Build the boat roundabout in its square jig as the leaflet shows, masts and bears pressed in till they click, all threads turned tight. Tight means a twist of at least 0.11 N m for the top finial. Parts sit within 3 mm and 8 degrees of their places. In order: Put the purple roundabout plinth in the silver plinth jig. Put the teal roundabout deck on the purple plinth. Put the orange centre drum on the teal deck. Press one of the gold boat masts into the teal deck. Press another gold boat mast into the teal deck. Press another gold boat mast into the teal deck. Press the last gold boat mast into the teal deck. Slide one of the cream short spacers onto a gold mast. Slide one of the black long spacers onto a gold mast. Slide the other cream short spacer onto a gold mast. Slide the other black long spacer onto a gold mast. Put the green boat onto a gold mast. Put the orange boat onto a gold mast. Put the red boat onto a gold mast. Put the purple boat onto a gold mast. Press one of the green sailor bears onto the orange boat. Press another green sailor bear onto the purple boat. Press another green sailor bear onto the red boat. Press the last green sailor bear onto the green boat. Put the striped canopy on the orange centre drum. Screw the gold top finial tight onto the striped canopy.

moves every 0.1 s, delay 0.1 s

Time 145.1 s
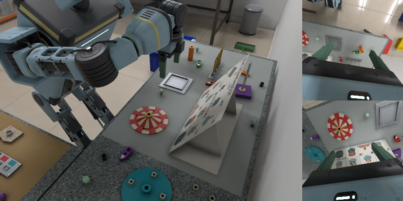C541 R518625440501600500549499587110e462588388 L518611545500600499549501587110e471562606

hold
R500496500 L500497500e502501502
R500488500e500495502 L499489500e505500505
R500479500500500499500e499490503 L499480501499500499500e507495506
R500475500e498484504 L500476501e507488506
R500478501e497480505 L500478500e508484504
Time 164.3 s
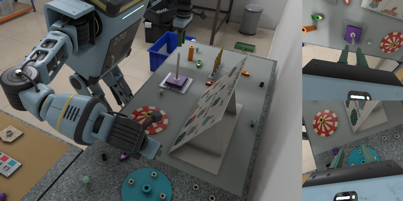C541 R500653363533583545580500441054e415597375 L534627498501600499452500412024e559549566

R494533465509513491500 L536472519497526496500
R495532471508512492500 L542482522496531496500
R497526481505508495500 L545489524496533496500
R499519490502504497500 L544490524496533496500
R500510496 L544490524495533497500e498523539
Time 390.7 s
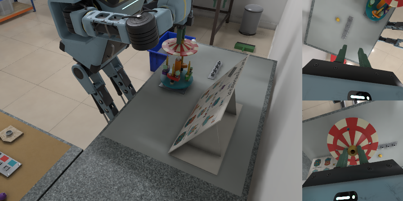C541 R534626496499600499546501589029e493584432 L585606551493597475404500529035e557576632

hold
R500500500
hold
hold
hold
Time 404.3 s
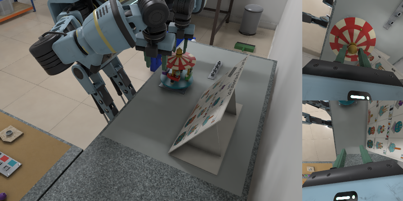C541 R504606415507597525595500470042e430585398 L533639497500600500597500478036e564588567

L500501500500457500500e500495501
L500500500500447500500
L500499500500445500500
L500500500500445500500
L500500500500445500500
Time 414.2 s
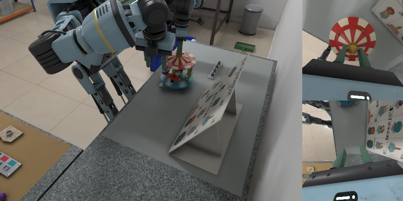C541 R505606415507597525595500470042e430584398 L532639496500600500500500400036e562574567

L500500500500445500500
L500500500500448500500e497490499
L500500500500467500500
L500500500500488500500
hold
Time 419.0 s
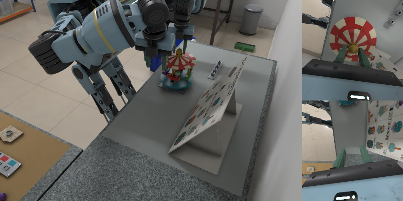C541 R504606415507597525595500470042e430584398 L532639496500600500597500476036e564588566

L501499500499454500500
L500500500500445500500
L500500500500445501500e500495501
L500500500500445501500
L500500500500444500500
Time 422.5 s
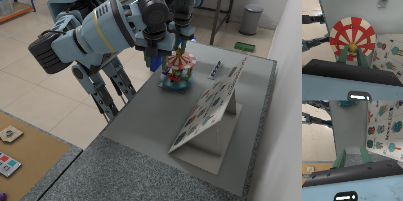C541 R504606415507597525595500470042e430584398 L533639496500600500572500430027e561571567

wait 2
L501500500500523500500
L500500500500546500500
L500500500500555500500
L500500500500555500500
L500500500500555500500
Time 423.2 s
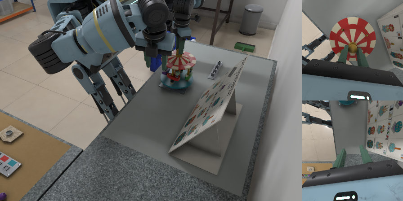C541 R504606415507597525595500470042e430584398 L533639497500600500516500401027e562574567

L500500500500555500500e501504500
L500500500500556500500
L500500500500556500500
L500500500500555500500
L500500500500555500500
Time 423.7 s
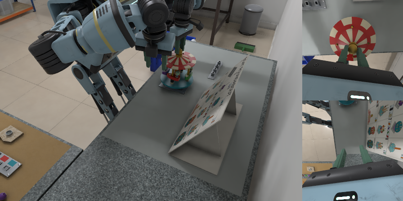C541 R504606415507597525595500470042e430584398 L533639497500600500424500435027e563577567

L500501500500555500500
L500501500500556499500
L500501500500556499500e500503499
L500501499500555500500
L500501499500555500500
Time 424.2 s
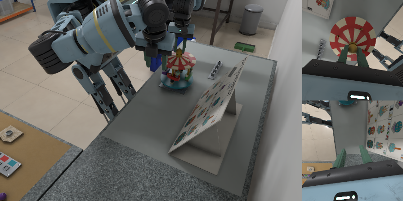C541 R504606415507597525595500470042e430584398 L533639497500600500405500531027e564581567

L500501500500556499500
L500501500500556499500
L500501500500555500500
L500501500500555500500
L500501500499556500500e500502500
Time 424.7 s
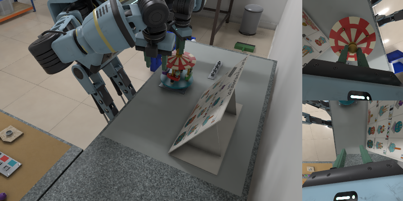C541 R504606415507597525595500470042e430584398 L533639497500600500477500597027e564584567

L500501500500556500500
L500501500500555500500
L500501500500555500500
L500501500500556500500
L500501500500556500500
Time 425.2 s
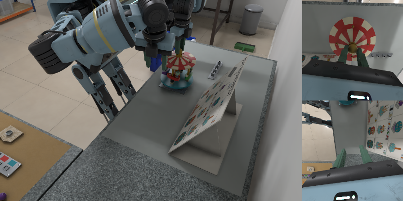C541 R504606415507597525595500470042e430584398 L533639496500600500572500570027e564586567

L500501500500555500500
L500501500500555500500
L500501500500552500500
L500501500500533500500
L500501500500512500510e500497500
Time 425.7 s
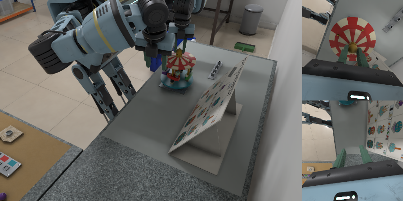C541 R504606415507597525595500470042e430584398 L533639496500600500598500480027e564589567

L500501500500502500509
hold
hold
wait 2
L500500500500478500500
L500500500500456500500
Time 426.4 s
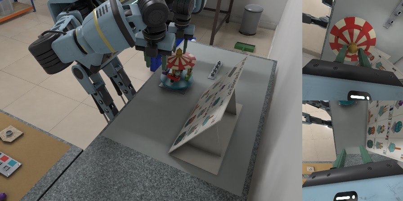C541 R504606415507597525595500470042e430584398 L533639496500600500597500476036e564588567

L500500500500447500500
L500499500500447500500
L500500500500447500500e500494501
L500500500500447500500
L500500500500447500500
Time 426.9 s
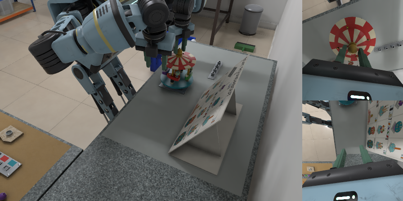C541 R504606415507597525595500470042e430584398 L533639496500600500579500562036e564587567

L500499500499446500500
L500500500499446500500
L500500500500447500500e500494502
L500500500500447501500
L499500500500447500500
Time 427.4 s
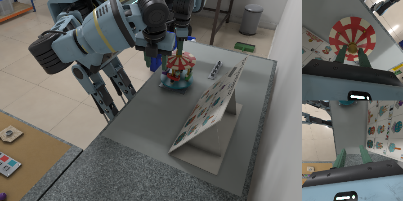C541 R504606415507597525595500470042e430584398 L533639497500600500492500600036e564585567

L500501500500447500500
L500499499499447500500e499493500
L500499500499446500500
L500500500500446500500
L500501500500447501500
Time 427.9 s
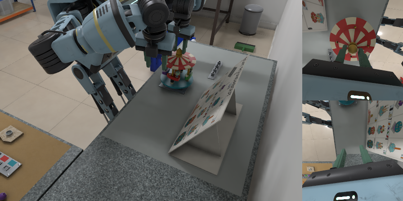C541 R504606415507597525595500470042e430584398 L533639496500600499412501548036e564582567

L500500500500451501500e499493500
L500499500500469500500
L500499500500488499500
L499500500500498500500
hold
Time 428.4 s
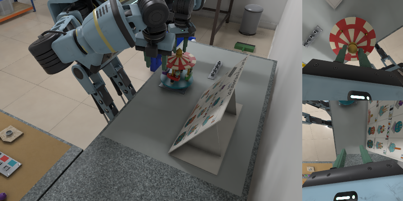C541 R504606415507597525595500470042e430584398 L533639496500600500402500482036e564579567

L500500500500500500464
hold
hold
hold
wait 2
L500500500500522500500
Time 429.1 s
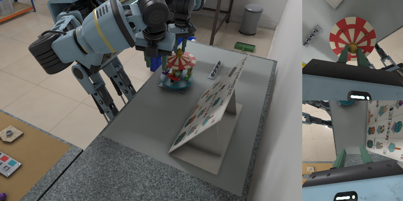C541 R505606415507597525595500470042e430584398 L533639496500600500402500482026e564580567

L500500500500544500500
L500500500500553500500
L500500500500553500500
L500500500500553500500
L500500500500553500500
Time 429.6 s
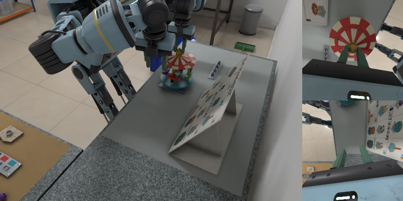C541 R505606415507597525595500470042e430584398 L533639496500600500414500550026e564583567

L500500500500553499500e500503499
L500500500500554499500
L500500500500554500500
L500500500500553500500
L500500500500553500500e500502500
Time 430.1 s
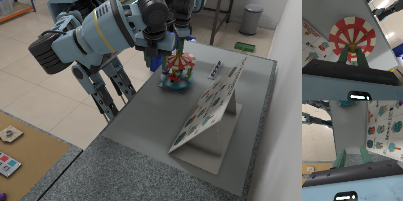C541 R504606415507597525595500470042e430584398 L533639497500600500495500600026e564585567

L500500500500553500500
L500500499500553500500
L499500499500554500500
L499500499500554500500
L499501500500552500500
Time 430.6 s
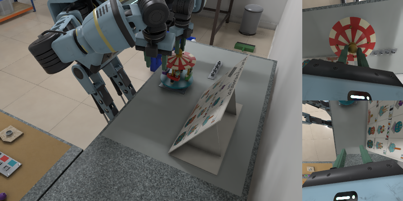C541 R505606415507597525595500470042e430584398 L533639496500600500579500561027e564587567

L499501500500534500500
hold
hold
hold
L500500500500501500514
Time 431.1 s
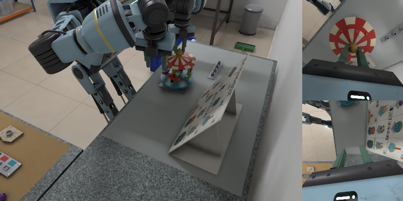C541 R505606415507597525595500470042e430584398 L533639496500600500599500517026e564588567

hold
hold
L500500500
L500496500
L500488500
L505480505500498500500e501486507
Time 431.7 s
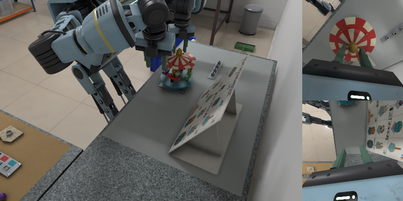C541 R504606415507597525595500470042e430584398 L532638497500600500599500516040e564588567

L513474513500495500500
L523474524500487500500
L531478533500478501500
L536481537500472501500
L536483539500471500500
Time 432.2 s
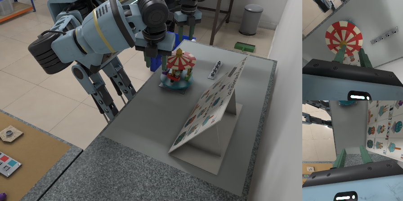C541 R504606415507597525595500470042e430584398 L541626506500600500594500534040e567582578

L536484539501470500500e501492545
L536485539501470500500e498491542
L537485539501470500500e496493540
L537484539500471500500e494494538
L537484539500471500500
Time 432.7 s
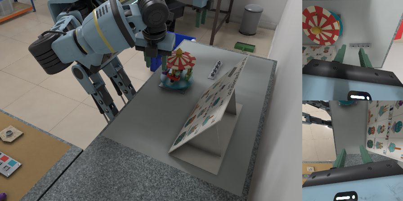C541 R504606415507597525595500470042e430584398 L561617527500600500561500579040e567578602

L536485539501471500500
L535486537501472500500
L533486534500474500500
L528488529500479500500
L520492521501487499500
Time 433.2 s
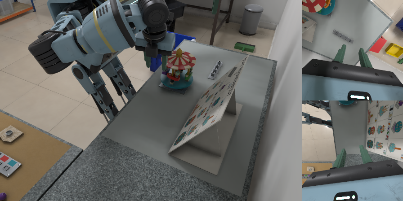C541 R504606415507597525595500470042e430584398 L580609547499600499513501599040e563577619

L511495512501494499500
hold
hold
hold
hold
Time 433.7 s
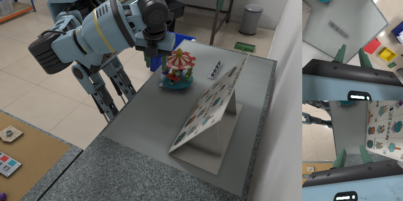C541 R504606415507597525595500470042e430584398 L585607553500600500501500600040e561577622

L496502495
L490505489500499500500
L483508481500496500500e503497491
L476510475500493500497e504496487
L471512469500491500500e505497482
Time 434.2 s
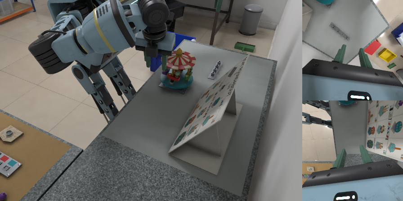C541 R505606415507597525595500470042e430584398 L581609548500600500498500600040e562576620

L467515465500491500500
L466515463499490500500
L466516463499490500500
L466515464500490500500
L465516464500490501500e503496463
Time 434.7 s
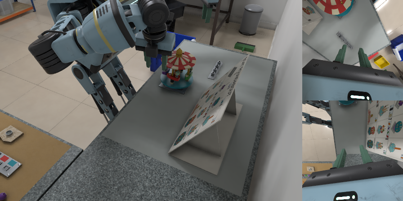C541 R504606415507597525595500470042e430584398 L564616530500600500481500598037e566576606

L465515464499490500500e501496462
L466514464499490500500e500500460
L466515464499489500500e498501458
L466516464500489500500e496501458
L468513466499491500500e494502460
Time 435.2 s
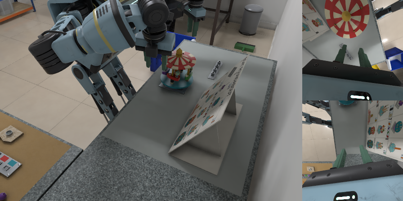C541 R504606415507597525595501470042e430584398 L546625511500600500462500593037e566575585

L472512471499493500500e493501466
L479510479500495501500
L487507486500497500500
L494509493
L498512498
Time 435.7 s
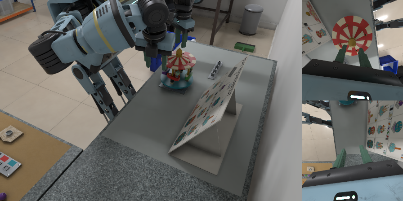C541 R504606415507597525595500470042e430584398 L533631497500600500451500587037e563576568

L500514500
L500514500
L500512500
L500509500
hold
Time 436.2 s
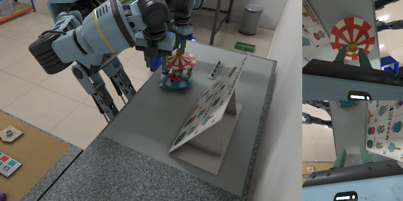C541 R504606415507597525595500470042e430584398 L532638496500600500451500587037e563579567

hold
L500500500500500500463
hold
hold
hold
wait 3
